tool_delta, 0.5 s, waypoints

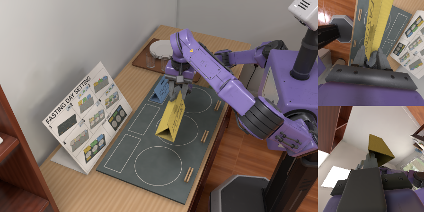R 61 791 864, -28 -4 -96, 69 69 -23, 0. L 69 726 823, -4 100 0, -96 -4 28, 34. Base. Camera 1094, 0 69 72, 100 0 0

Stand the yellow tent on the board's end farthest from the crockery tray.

R500509500501500529499 L544495509468503502500 B500500499
